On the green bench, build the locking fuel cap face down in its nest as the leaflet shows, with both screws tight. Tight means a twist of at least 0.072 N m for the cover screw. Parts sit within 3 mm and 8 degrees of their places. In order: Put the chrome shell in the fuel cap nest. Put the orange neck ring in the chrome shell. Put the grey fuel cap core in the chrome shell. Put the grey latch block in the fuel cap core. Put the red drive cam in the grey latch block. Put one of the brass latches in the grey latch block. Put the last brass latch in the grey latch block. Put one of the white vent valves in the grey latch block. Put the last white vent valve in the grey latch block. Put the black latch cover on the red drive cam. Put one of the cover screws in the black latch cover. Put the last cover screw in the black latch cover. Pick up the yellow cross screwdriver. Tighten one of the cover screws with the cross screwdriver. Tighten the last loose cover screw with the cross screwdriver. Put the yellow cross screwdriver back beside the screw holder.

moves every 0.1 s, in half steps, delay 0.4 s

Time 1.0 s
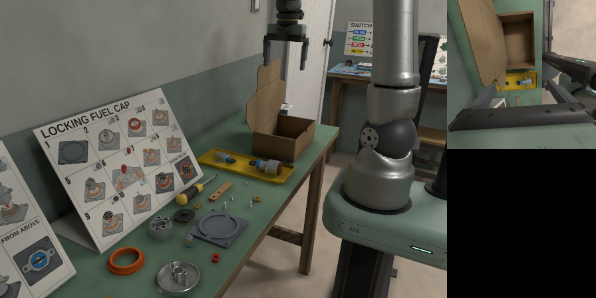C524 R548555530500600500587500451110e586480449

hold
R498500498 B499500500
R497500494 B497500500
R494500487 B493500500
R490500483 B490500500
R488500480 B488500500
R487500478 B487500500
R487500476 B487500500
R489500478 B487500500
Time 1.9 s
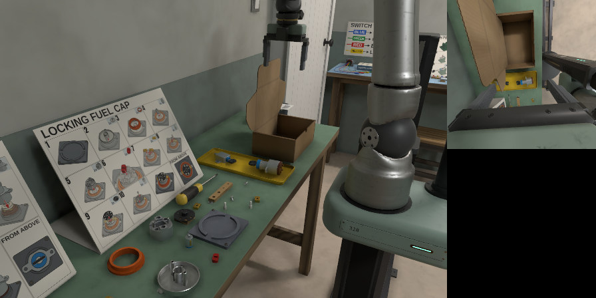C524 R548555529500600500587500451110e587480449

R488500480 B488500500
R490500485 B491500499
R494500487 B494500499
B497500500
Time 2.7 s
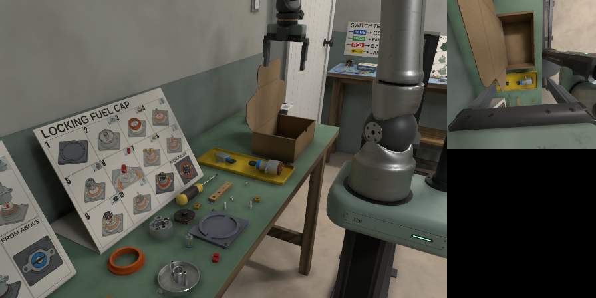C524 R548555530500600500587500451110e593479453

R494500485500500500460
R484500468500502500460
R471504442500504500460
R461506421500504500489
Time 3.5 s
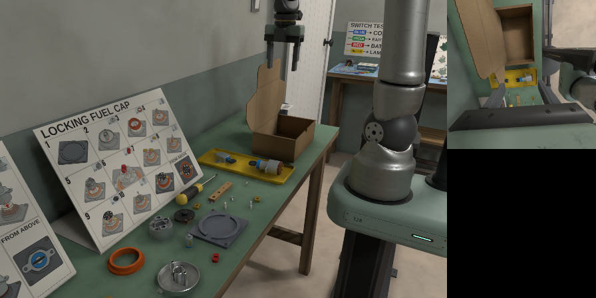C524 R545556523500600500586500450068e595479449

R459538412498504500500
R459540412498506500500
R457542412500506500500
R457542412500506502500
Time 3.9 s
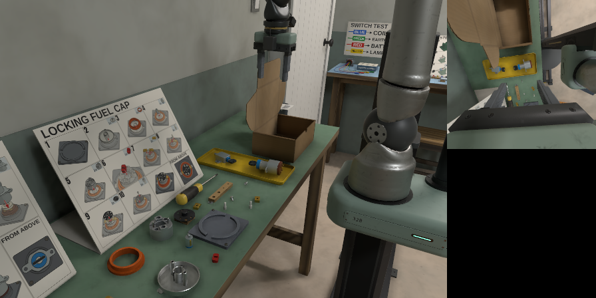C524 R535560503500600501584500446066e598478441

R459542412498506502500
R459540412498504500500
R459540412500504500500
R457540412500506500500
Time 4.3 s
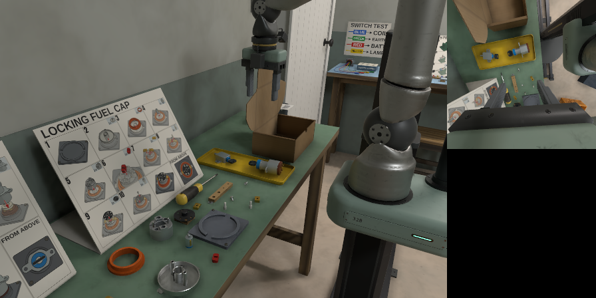C524 R526569483500600501582500443066e599479440

R459542412500506502500
R457542412498504502500
R459540410498504500500e442508529
R457540412500506500500e434512532
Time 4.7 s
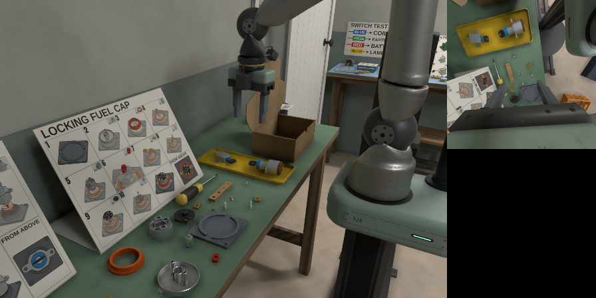C524 R517578464500600500580500439066e594479442

R458542414500506502500
R457542412500506502500
R457542412
R459540412498504500500
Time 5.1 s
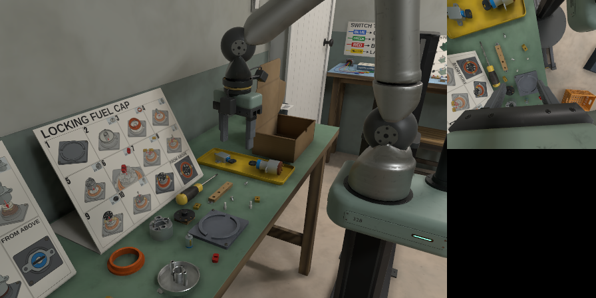C524 R507587444501600500577500436066e583480447

R459540412498506500500
R456542414500506502500
R457542412500506502500e423542472
R459540412500506500500e428546467
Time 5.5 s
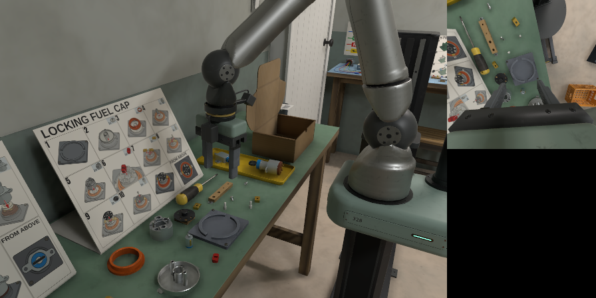C524 R498596425500600501574500433066e566485451

R458540414500504500500e434548460
R460540414500504502500
R465534427498504502500
R473528442498504502500
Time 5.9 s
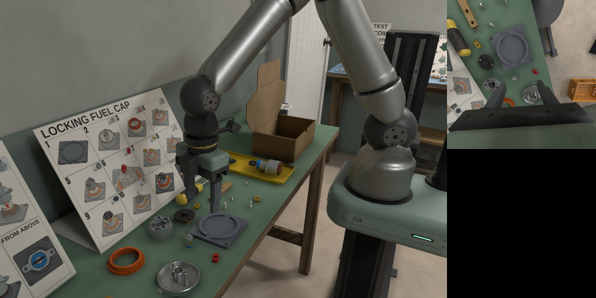C524 R488605405500600500571500430066e548493446

R481518461
R489510476
R495504489
R498502498500500500500
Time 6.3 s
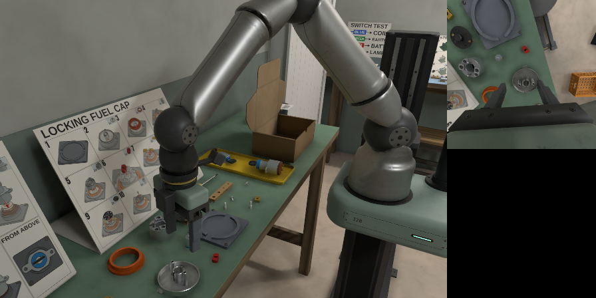C524 R481613389500600500569500428066e535504436

hold
hold
hold
hold
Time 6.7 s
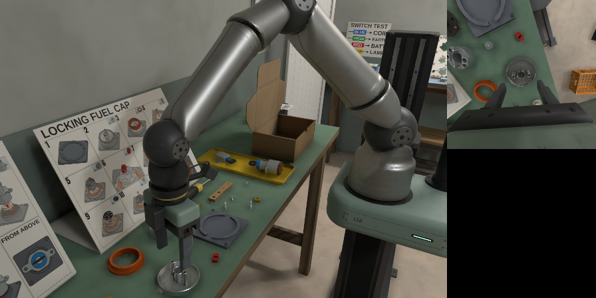C524 R477617381500600500568500427066e532507432

hold
R504514502
R507528507
R509538509500498500500
R507540507
R506536503
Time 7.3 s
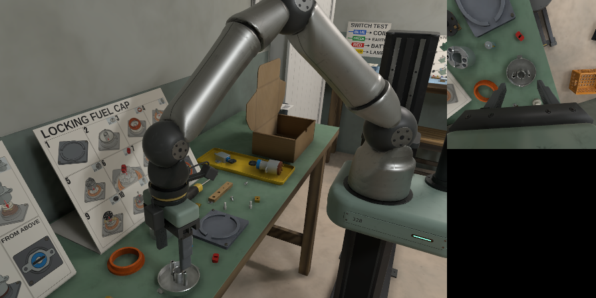C524 R477617381500600500568500427066e531507432

R502526500
hold
hold
R500500500500500500471
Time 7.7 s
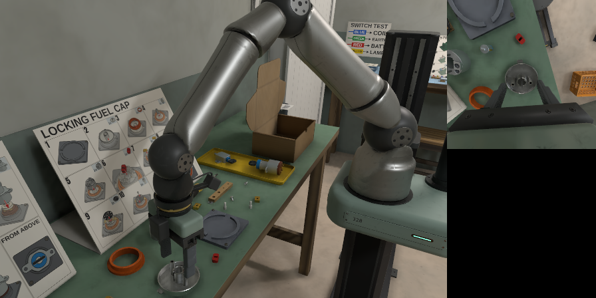C524 R478624383500600500569500427066e530510432

hold
hold
hold
hold
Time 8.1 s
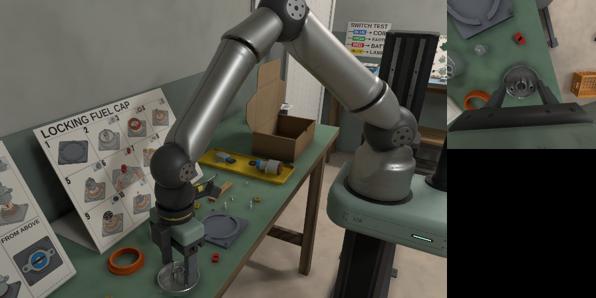C524 R479628383500600500569500427066e528511431

hold
R500486502
R501470504
R508458517500496500500e519474523
R516456534500492500500e526468535
R527464560500488500500
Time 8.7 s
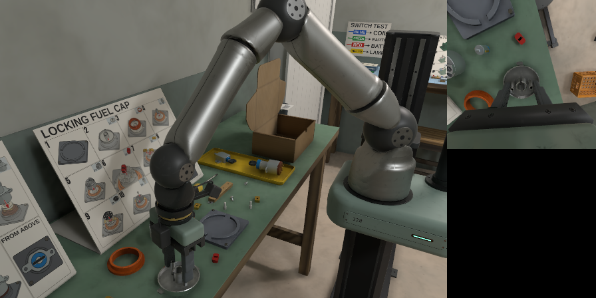C524 R479628383500600500569500427048e528511431

R538476579500484500500
R543486592500482500500
R545494594500480498500
R543504590500482498500
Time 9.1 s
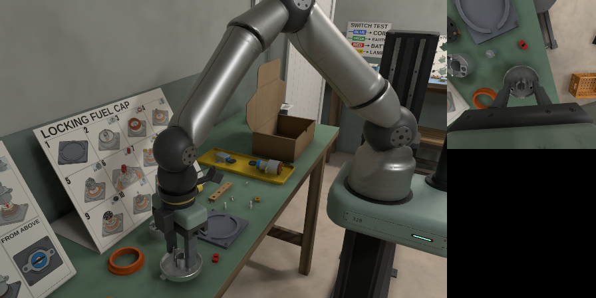C524 R480620387500600500571500429048e532506436

R540514586500482500500e529482546
R533518573500484500500e519490539
R527520558500488500500e513496528
R518516536
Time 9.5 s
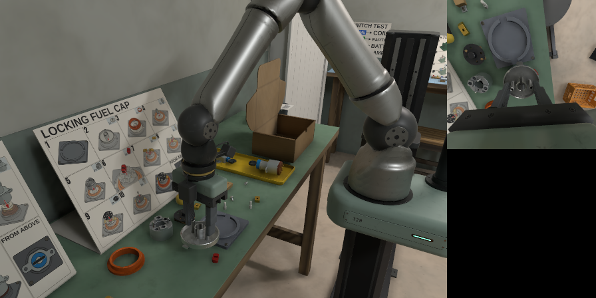C524 R489617406500600500580500440048e542497447

R511508524502496500500
R505504511
hold
hold
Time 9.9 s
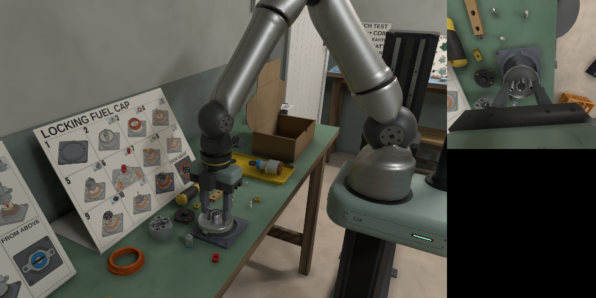C524 R497621422500600499586500449048e547494455

hold
hold
hold
hold
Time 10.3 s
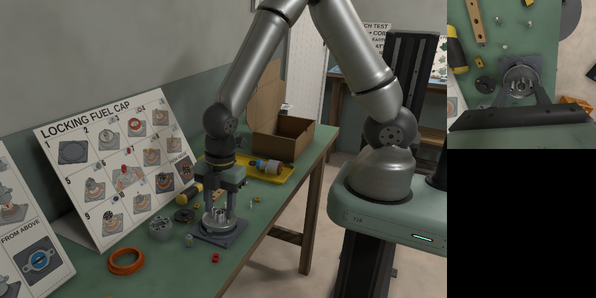C524 R498622425500600500587500451048e548494456

R500504502
R500508502
R500512500500502500500
R500512500
R500510500
R500508500
hold
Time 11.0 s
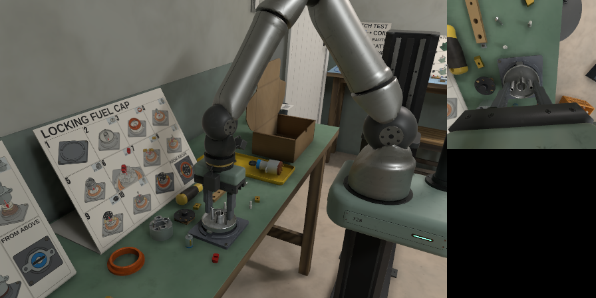C524 R498623425500600500587500451048e547495456

hold
R500502500500500500512
hold
hold
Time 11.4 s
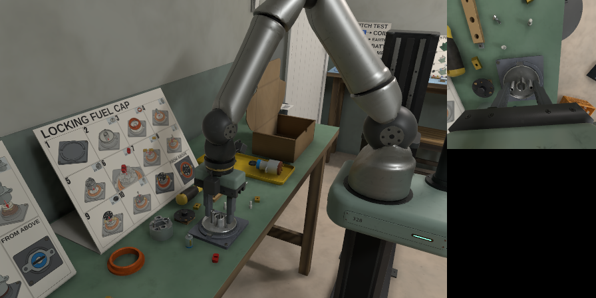C524 R498625425500600500587500450048e545496456

hold
R500496500
R500484500
R498470498
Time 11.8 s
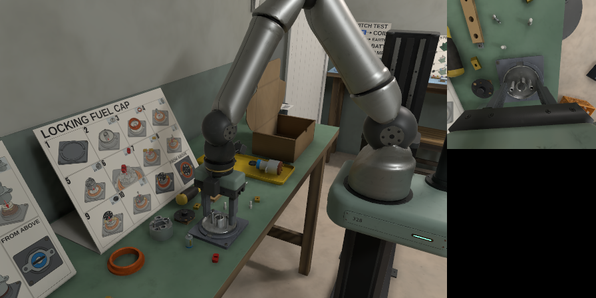C524 R498626425500600500587500450060e545496456

R489464493
R474464485
R449480470
R427496457
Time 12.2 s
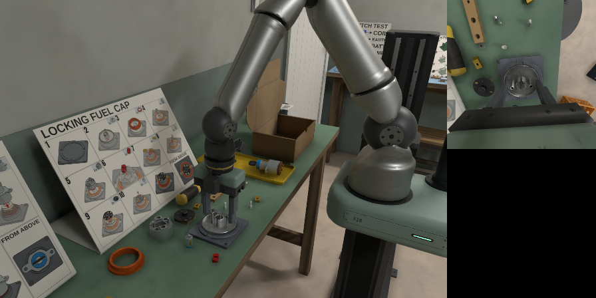C524 R498624425500600500587500450060e546495456

R414508449
R412510447500498500522e434552484
R412512445e434558480
R412514445e439560472
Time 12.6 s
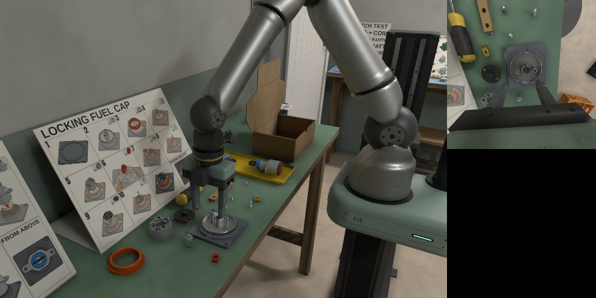C524 R490618420500600500587500450060e546495455

R412518447
R416520449
R429520457
R444518465
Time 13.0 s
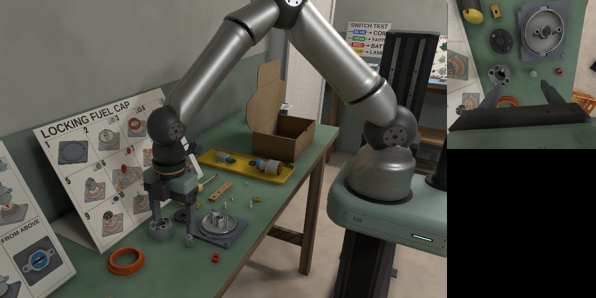C524 R470620408501600500587499451082e532506451

R461512477
R476508485
R489504495
hold
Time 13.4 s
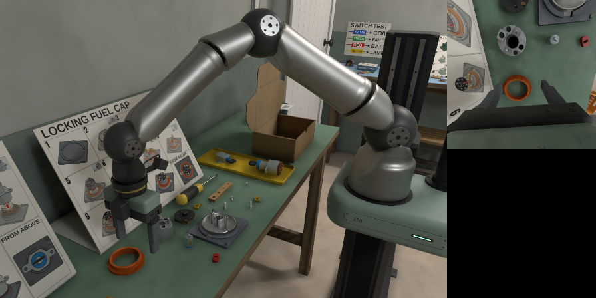C524 R454624398501600500587499451082e520520443

hold
hold
hold
hold
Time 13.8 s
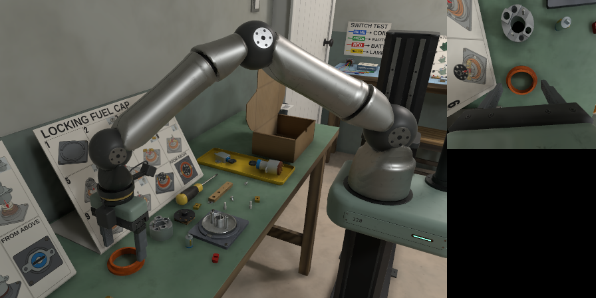C524 R449626395500600500587500451082e516526439

hold
R500512498
R500522498
R500524500
R500518500
R500510500
R500504500
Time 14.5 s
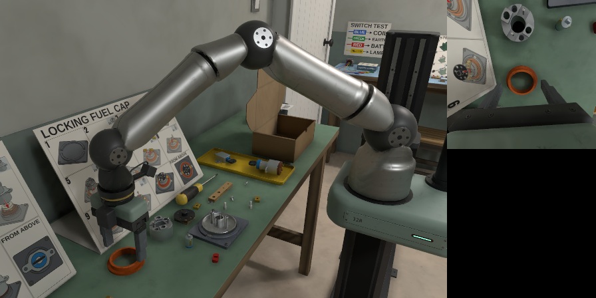C524 R449627395500600500587500451082e516527439

hold
R500500500500500500472
hold
hold
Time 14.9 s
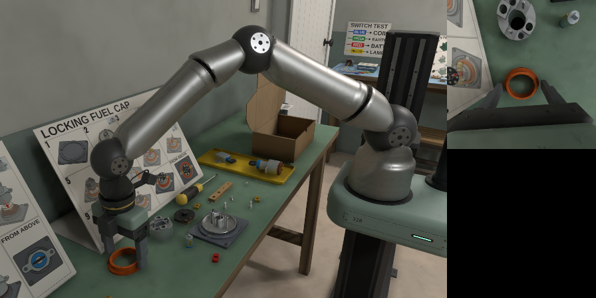C524 R449631395500600500587500451082e515529439

hold
hold
hold
R500484500
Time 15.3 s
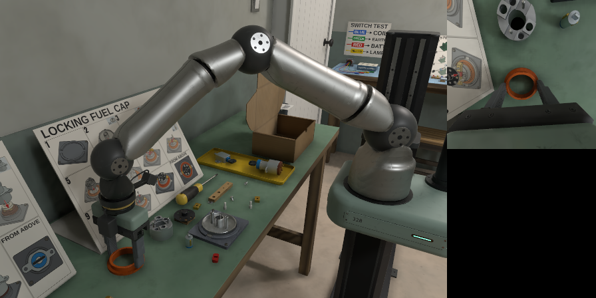C524 R449631395500600500587500451065e515529439

R500466500
R508450503
R517446510
R541460525e531452530
R564480540
R580490550
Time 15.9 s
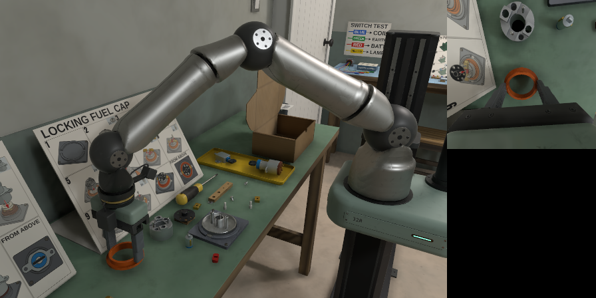C524 R449627395500600500587500451065e516527439

R590492554
R594494558
R594494558
R594496556e563450532
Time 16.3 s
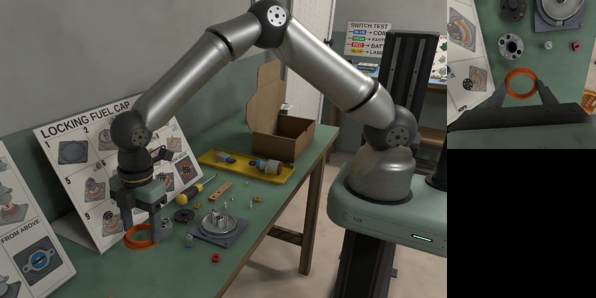C524 R460619402500600500587500451065e523516444

R590496554
R577500548
R562502538
R541504525
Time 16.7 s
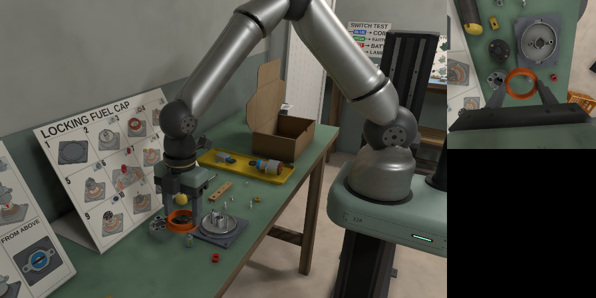C524 R480617414500600500587500451065e537502452

R526504515
hold
R502500502
hold
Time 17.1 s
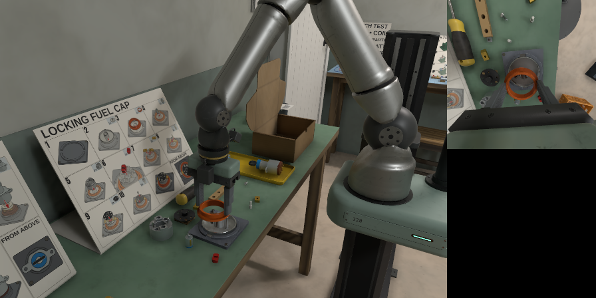C524 R496617424500600500587500451065e549494456

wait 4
R500506502
R500512502500502500500
R500514500
R500514498
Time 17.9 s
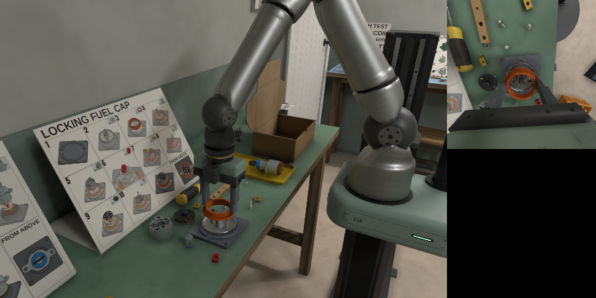C524 R498618425500600500587500451065e551493456

R502520500
R502524500
R500526500
R500526500
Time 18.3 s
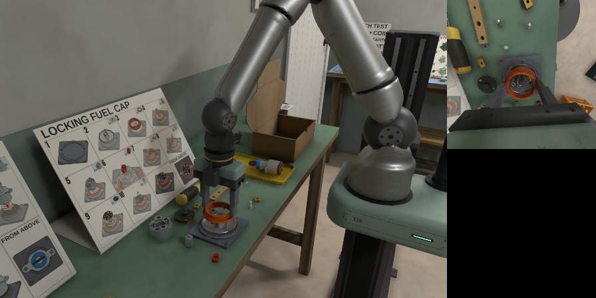C524 R498620425500600500587500450065e549493456

R500520500
R500512500
R500506500
hold
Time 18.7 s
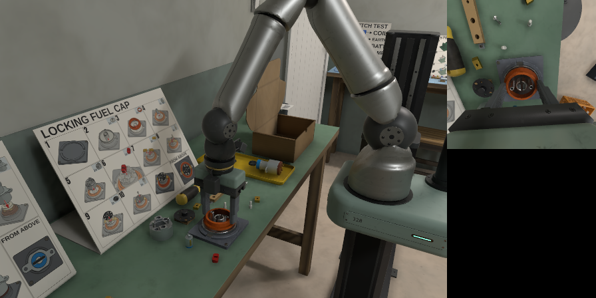C524 R498626425500600500587500450065e546496456

hold
R500502500500500500513
hold
hold
R500500500
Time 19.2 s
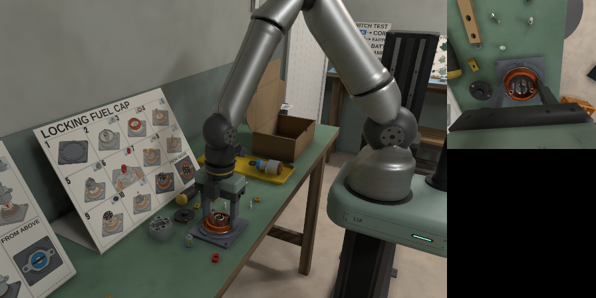C524 R498628425500600500587500450065e544497455

R500492500
R500478500
R498464500500498500500
R495454495500494500500
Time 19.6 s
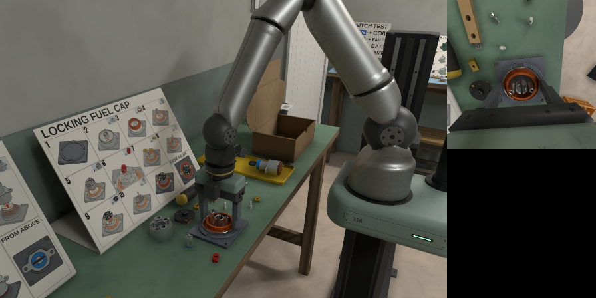C524 R498628425500600500587500450078e544497455

R487460488500482500500e515492512
R477478477500466500500
R467496470500452500500
R462506463500444500500
